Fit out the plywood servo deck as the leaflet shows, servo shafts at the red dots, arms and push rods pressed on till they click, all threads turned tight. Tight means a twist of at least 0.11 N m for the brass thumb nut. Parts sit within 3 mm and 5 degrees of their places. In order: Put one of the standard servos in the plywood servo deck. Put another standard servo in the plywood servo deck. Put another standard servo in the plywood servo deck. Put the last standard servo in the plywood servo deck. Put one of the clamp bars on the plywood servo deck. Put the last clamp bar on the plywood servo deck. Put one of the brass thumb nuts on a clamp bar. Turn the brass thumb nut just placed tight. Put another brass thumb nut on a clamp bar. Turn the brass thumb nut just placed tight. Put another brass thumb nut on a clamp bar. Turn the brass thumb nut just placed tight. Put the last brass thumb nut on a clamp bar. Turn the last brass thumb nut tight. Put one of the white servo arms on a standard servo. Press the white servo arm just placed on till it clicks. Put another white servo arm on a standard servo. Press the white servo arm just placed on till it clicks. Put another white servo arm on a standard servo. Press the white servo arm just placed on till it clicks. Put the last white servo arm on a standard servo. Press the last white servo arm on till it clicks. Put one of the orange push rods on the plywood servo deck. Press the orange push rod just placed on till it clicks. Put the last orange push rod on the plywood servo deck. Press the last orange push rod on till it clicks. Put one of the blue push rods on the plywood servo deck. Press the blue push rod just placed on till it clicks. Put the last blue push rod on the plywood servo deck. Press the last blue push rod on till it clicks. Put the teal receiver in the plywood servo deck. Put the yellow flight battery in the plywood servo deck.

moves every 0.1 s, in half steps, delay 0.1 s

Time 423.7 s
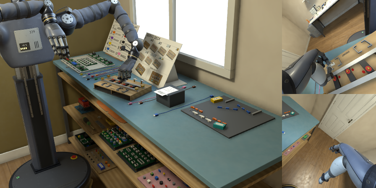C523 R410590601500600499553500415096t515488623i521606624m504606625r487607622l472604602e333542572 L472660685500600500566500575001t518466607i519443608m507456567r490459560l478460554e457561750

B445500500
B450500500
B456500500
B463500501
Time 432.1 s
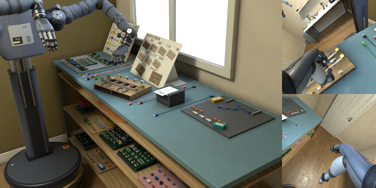C523 R389590634500600499553500415096t515488623i521606624m504606625r487607622l472604602e313542605 L463649731499600498575501566009t518470606i518435608m507456574r490460566l479461559e434558786

L508488510
hold
hold
hold
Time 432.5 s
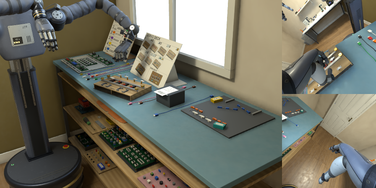C523 R389590634500600499553500415096t515488623i521606624m504606625r487607622l472604602e313542605 L466646734499600499577501564009t518470606i518436608m507456574r490460566l479461559e434558786

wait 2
B501500500
B506500500
B512500500
B519500500
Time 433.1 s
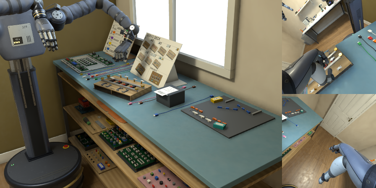C523 R390590634500600499553499415096t515488623i521606624m504606625r487607622l472604602e313542604 L466646734499600499577501564009t518470606i518436608m507456574r490460566l479461559e434558785

B525500500
B532500500
B537500500
B543500500
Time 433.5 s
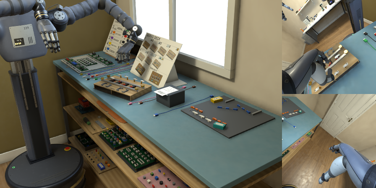C523 R395590625500600499553500415096t515488623i521606624m504606625r487607622l472604602e319542595 L471646725499600499577501564009t518470606i518436608m507456574r490460566l479461559e440558776

B548500499
B553500499
B557500499
B561500500
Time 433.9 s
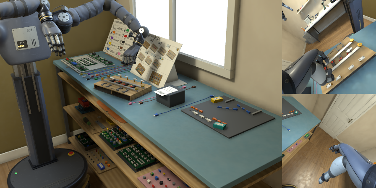C523 R406590608500600499553499415096t515488623i521606624m504606625r487607622l472604602e329542578 L482646708499600499577501564009t518470606i518436608m507456574r490460566l479461559e450558759

B565500500
B568500500
B570500500
B572500499
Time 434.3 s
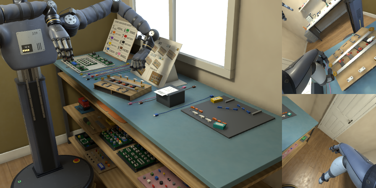C523 R420590584500600499553500415096t515488623i521606624m504606625r487607622l472604602e344542555 L497646684499600499577501564009t518470606i518436608m507456574r490460566l479461559e465558736

B574500499
B574500499
B574500500
B574500500
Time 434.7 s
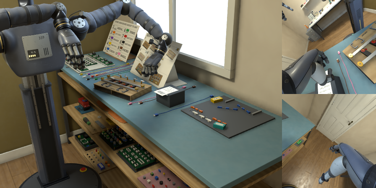C523 R437590557500600499553500415096t515488623i521606624m504606625r487607622l472604602e360542528 L513647657499600499577501563009t518470606i518436608m507456574r490460566l479461559e482558709

B573500500
B571500499
B569500499
B566500500
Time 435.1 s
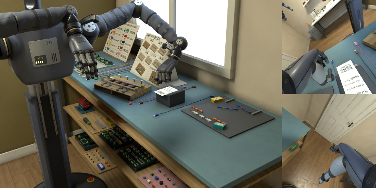C523 R453590530500600499553500415096t515488623i521606624m504606625r487607622l472604602e376542501 L530647630499600499577501563009t518470606i518436608m507456574r490460566l479461559e498558682

B563500500
B559500500
B555500500
B550500500
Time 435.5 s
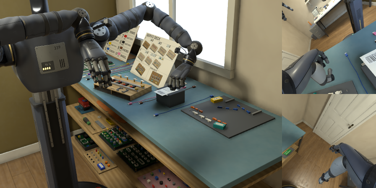C523 R468590507500600500553500415096t515488623i521606624m504606625r487607622l472604602e391542478 L544647607499600499577501563009t518470606i518436608m507456574r490460566l479461559e513558659

B545500499
B540500499
B534500500
B528500500
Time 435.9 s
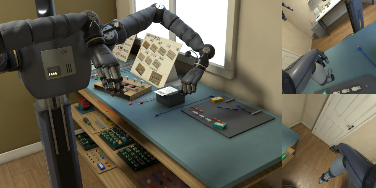C523 R478590490500600500552500415096t515488623i521606624m504606625r487607622l472604602e401542461 L555647589499600499577501563009t518470606i518436608m507456574r490460566l479461559e523558641

B522500500
B515500500
B508500500
hold
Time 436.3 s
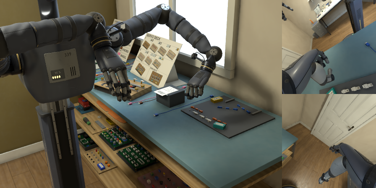C523 R483590482500600500552500415096t515488623i521606624m504606625r487607622l472604602e406542453 L559647581499600499577501563009t518470606i518436608m507456574r490460566l479461559e528558633

hold
hold
hold
hold
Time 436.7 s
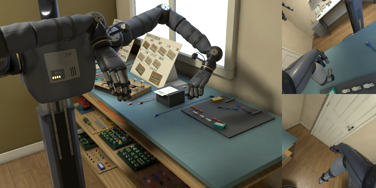C523 R483590481500600499552500415096t515488623i521606624m504606625r487607622l472604602e406542452 L560646581499600499577501563009t518470606i518436608m507456574r490460566l479461559e529558632

hold
hold
hold
L505504508
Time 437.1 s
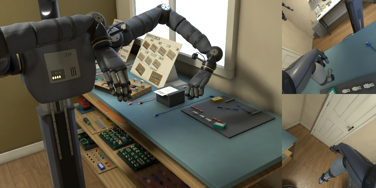C523 R483590481500600499552500415096t515488623i521606624m504606625r487607622l472604602e406542452 L560647581499600499577501563009t518470606i518436608m507456574r490460566l479461559e528558632

L514510516500502500500
L525524529501506498500
L532538540501510498500
L536552548501512498500
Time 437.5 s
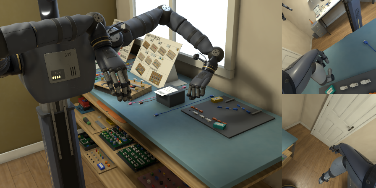C523 R483590481500600499552500415096t515488623i521606624m504606625r487607622l472604602e406542452 L563649584499600499579501562009t518470606i518436608m507456574r490460566l479461559e530559632

L538562549500514500500
L532564543501512498500
L524564531501508498500
L512556519503506499500
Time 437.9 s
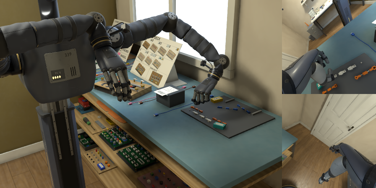C523 R483590481500600499552500415096t515488623i521606624m504606625r487607622l472604602e406542452 L571661594500600499584501554009t518470606i518436608m507456574r490460566l479461559e535567626

L505544508
L502530504
L500520500
hold
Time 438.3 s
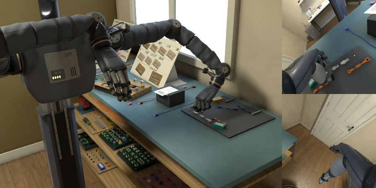C523 R483590481500600499552500415096t515488623i521606624m504606625r487607622l472604602e406542452 L572671597500600500585500552009t518470606i518436608m507456574r490460566l479461559e538574622

L500502500
hold
hold
hold
L500506500
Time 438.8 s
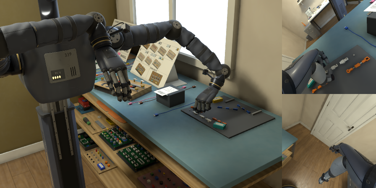C523 R483590481500600499552500415096t515488623i521606624m504606625r487607622l472604602e406542452 L572673597500600500585500552009t518470606i518436608m507456574r490460566l479461559e539575622

L501516498498500499500
L501526498
L501530498
L499528497
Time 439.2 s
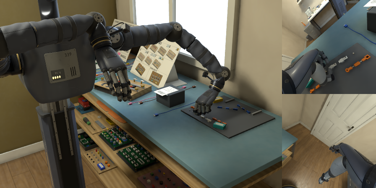C523 R483590481500600499552500415096t515488623i521606624m504606625r487607622l472604602e406542452 L573677596500600500585500552009t518470606i518436608m507456574r490460566l479461559e539577621

L498522499
L500516500
L500508500
L500504500
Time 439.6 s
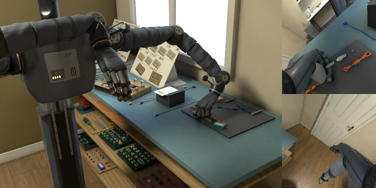C523 R483590481500600499552500415096t515488623i521606624m504606625r487607622l472604602e406542452 L573681596500600500585500552008t518470606i518436607m507456574r490460566l479461559e540580618

Lt500501500
Lt500499499i500503499m500500498r500499498l500500499
Lt500498499m500500497r500500497l501500497
Li500504499m500500497
Lt500498500m500500497r500500497
